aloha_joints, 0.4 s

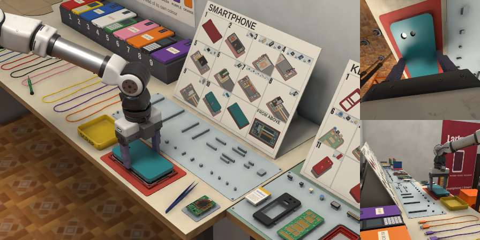R joints -41 106 107 114 82 68 38, 681 -93 31, 0 0 -100, 96 -27 0, 80. Torso joints 619. Camera -232 -897 949, 67 49 -56, 57 -82 -5
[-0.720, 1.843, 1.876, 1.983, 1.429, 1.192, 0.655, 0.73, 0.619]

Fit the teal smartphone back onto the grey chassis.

[-0.726, 1.834, 1.881, 1.982, 1.427, 1.189, 0.664, 0.64, 0.619]
